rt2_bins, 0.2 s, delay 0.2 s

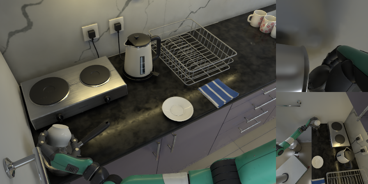R 868 42 141, 66 -75 -7, 66 53 53, 77, tips 23 9 153, 30 105 155, 5 107 154. Camera 466 386 873, 19 -65 -73, -96 -29 1

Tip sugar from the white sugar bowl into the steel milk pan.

0 128 128 128 128 128 128 122 128 128 128 128 128 128 128 128 128
